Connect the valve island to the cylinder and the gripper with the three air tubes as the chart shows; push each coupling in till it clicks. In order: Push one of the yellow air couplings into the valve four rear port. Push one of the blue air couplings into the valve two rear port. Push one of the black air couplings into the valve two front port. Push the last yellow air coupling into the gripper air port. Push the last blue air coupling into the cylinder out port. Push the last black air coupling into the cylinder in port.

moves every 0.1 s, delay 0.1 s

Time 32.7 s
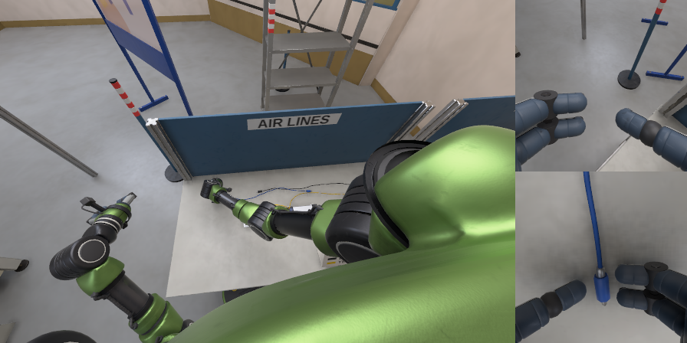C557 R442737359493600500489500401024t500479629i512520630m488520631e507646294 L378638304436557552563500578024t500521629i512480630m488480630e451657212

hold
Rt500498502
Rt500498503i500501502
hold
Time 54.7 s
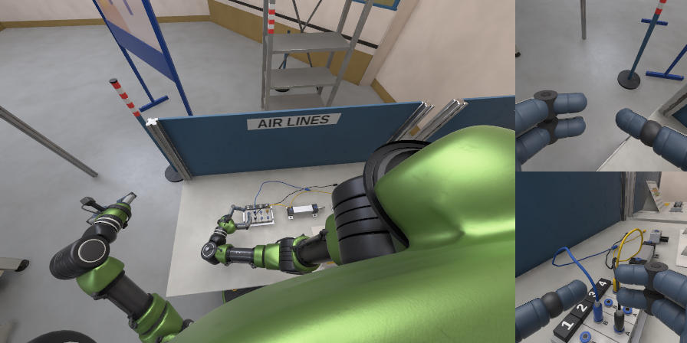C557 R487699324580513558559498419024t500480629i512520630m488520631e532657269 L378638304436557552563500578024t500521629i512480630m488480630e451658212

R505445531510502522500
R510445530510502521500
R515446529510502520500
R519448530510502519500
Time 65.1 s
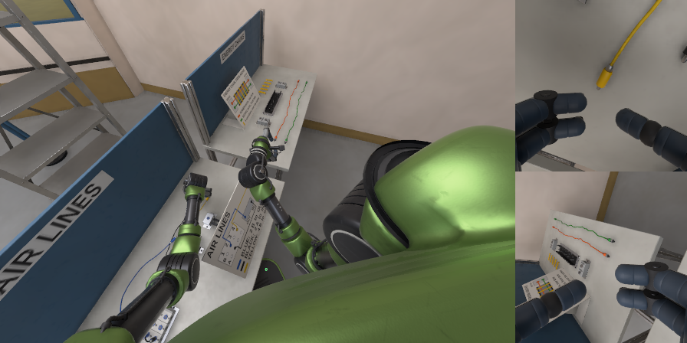C557 R515638374542557571518571432024t500479629i512520630m488520631e546658264 L423720354512597519401511505024t500521629i512480630m488480630e441650257

L503501501492515510500
L502500500495509506500
hold
hold
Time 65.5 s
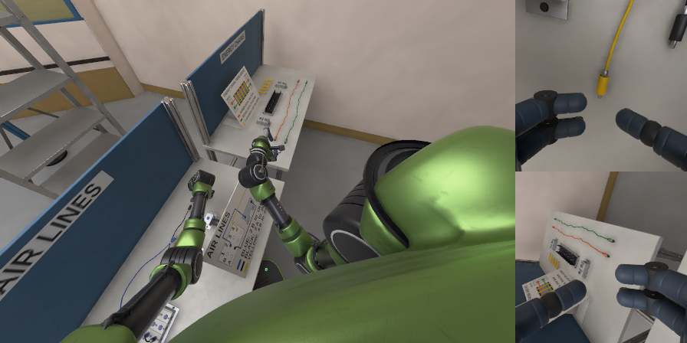C557 R515638374542557571518571432024t500479629i512520630m488520631e546658264 L424721354502600507403500525024t500521629i512480630m488480630e443648261

hold
L499509498
L499521498500499500500
L499531497500498500500
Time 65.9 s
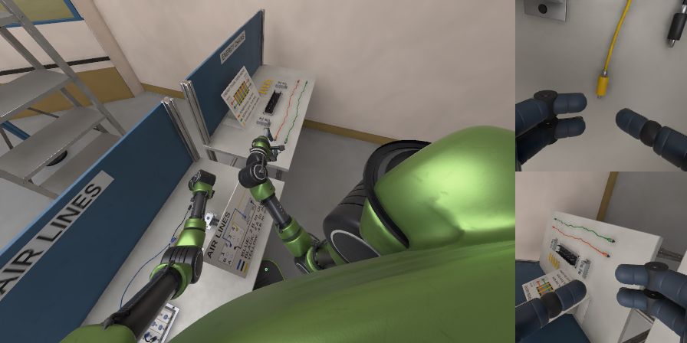C557 R516638374542557571518571432024t500479629i512520630m488520631e546658264 L424721354502600507403500525024t500521629i512480630m488480630e443648261

L499535497501497500500
L499532498
L500526498
L500520499
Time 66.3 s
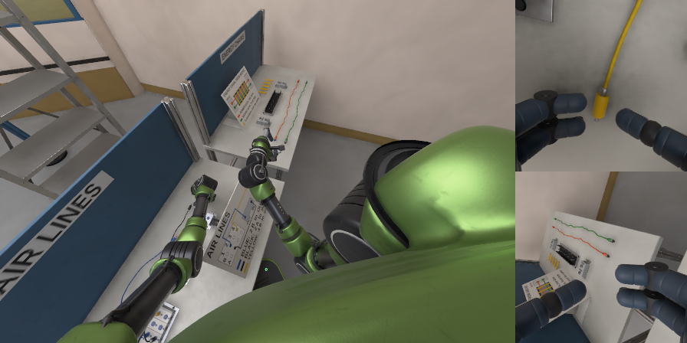C557 R515638374542557571518571432024t500479629i512520630m488520631e546658264 L424733353502600507403500523024t500521629i512480630m488480630e443645265

L500516499
L500510499500500500500
hold
Lt500502502
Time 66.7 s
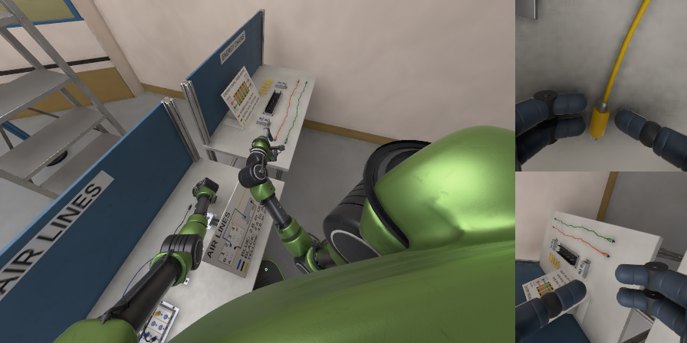C557 R515638374542557571518571432024t500479629i512520630m488520631e545658265 L424739354501600507403499523023t500520628i512480629m488480630e443643269

Lt500502503i500500502
hold
Lt500499503i500503502m500504501
Lt500497502i500504501
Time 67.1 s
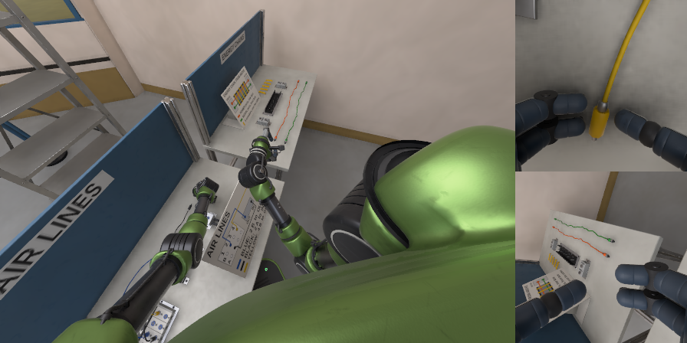C557 R515638375542557571518571432024t500479629i512520630m488520631e545658265 L423739354501600507403499522022t500519628i512480630m488480630e443642270

Li500504501m500505500
Lt500497502i500504501m500506500
Lt500497502i500504501m500506500
Lt500497502i500504501m500505500
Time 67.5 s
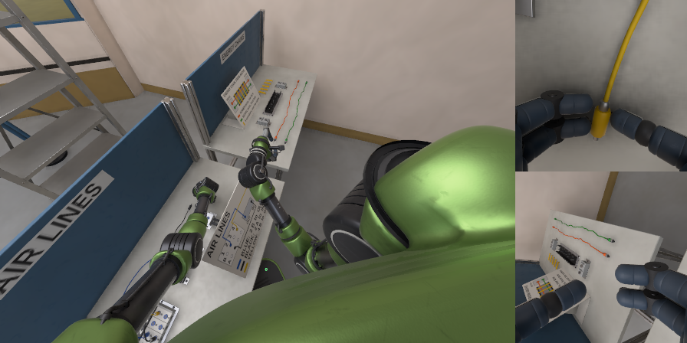C557 R515638375542557571518571432024t500479629i512520630m488520631e545658265 L423739354501600507403499523013t500516628i512485630m488486631e443642270

Lt500502502i500504501m500501500
Li500504500m500500499
Li500504500
Lt500499500i500499500m500503498
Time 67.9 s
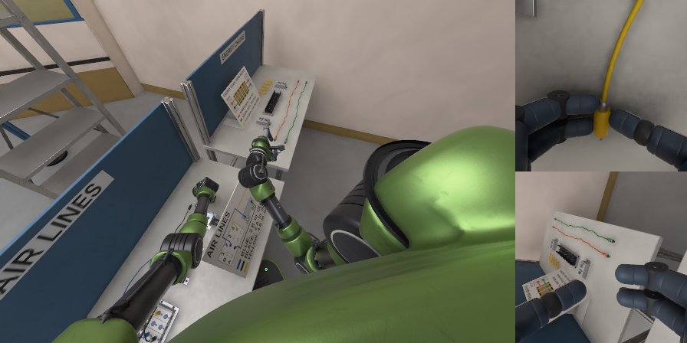C557 R515638374542557571518571432024t500479629i512520630m488520631e545658265 L424739355501600507403499523010t500515628i512490630m488487631e443642270

Lt500495499i500501500m500506498
Lt500492496i500503498m500508496
L501503496t500492497i500504498m500507497
L500493498
